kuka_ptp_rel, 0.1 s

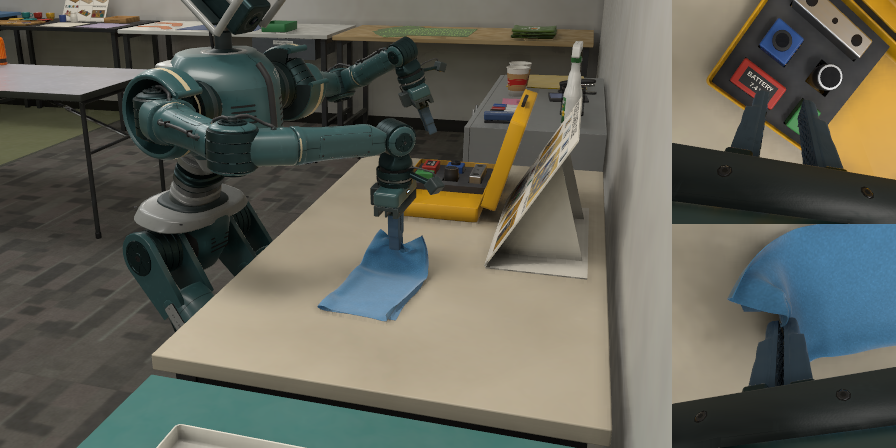R joints 90 26 -93 85 -88 84 50, 507 -83 59, 0 7 -100, 16 -98 -7, 3. L joints 129 110 -107 133 74 -103 -120, 300 475 147, 29 24 -93, 65 -76 1, 28. Torso joints 307. Base. Camera 1154 -1287 598, -51 79 -35, 84 54 -1

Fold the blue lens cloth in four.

R: PTP_REL {A1 1.42, A2 2.60, A3 0.41, A4 0.11, A5 2.72, A6 0.03, A7 -2.46}
R: GRIP(0.0)
L: PTP_REL {A1 0.07, A2 -0.11, A3 0.15, A4 -0.06, A5 0.16, A6 -0.16, A7 0.01}
SET_torso({t1 -1.1})
